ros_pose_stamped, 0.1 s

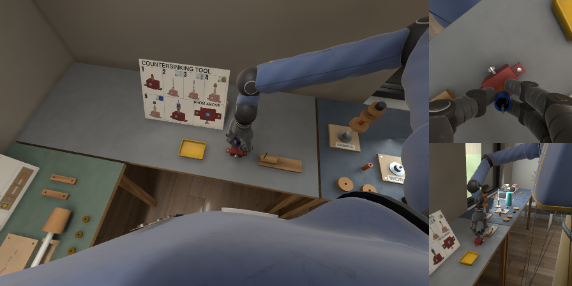R 528 -148 89, -1 0 -100, 79 61 0, 10, tips 0 -17 176, 15 14 178, -15 16 178. Camera 121 -11 915, 46 -3 -89, -7 -100 0
pose: {position: {x: 0.5281, y: -0.1484, z: 0.0886}, orientation: {x: -0.443, y: -0.896, z: 0.001, w: 0.002}}
gripper: {position: 0.0098}
thumb: {thumb_x: 0.0000, thumb_y: -0.0173, thumb_z: 0.1765}
index: {index_x: 0.0152, index_y: 0.0143, index_z: 0.1782}
middle: {middle_x: -0.0152, middle_y: 0.0157, middle_z: 0.1776}

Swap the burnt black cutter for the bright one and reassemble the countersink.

pose: {position: {x: 0.5297, y: -0.1489, z: 0.0895}, orientation: {x: -0.243, y: -0.970, z: -0.001, w: -0.001}}
gripper: {position: 0.0000}
thumb: {thumb_x: 0.0000, thumb_y: -0.0073, thumb_z: 0.1725}
index: {index_x: 0.0152, index_y: 0.0063, index_z: 0.1752}
middle: {middle_x: -0.0152, middle_y: 0.0103, middle_z: 0.1761}
